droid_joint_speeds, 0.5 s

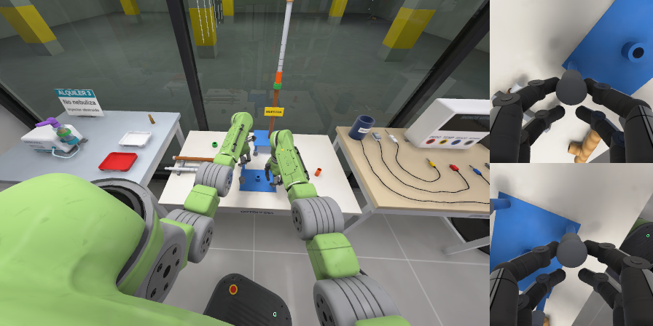R joints -31 41 37 16 142 114 -52, 587 105 801, -1 0 -100, -70 -71 1, 22, tips 18 -18 147, 18 19 147, -18 16 146, -18 -15 146. L joints 10 30 46 22 40 -121 92, 633 303 800, -2 3 -100, -50 -87 -2, 22, tips 19 19 147, 18 -19 147, -18 -15 146, -18 13 146. Torso joints 615. Base. Camera 106 35 1460, 60 28 -75, 42 -91 0

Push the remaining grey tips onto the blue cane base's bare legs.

[0.00, 0.00, 0.01, 0.00, 0.00, 0.00, 0.00, 0.77, 0.000, -0.009, 0.002, 0.002, 0.011, 0.002, 0.000, 0.008, 0.000, 0.000, -0.007, -0.001, 0.00, -0.01, 0.01, 0.00, 0.00, -0.01, 0.01, 0.77, 0.000, 0.011, 0.002, 0.000, -0.015, 0.000, 0.000, -0.003, -0.001, 0.000, 0.006, -0.002, 0.000, 0.000, 0.000, 0.000]
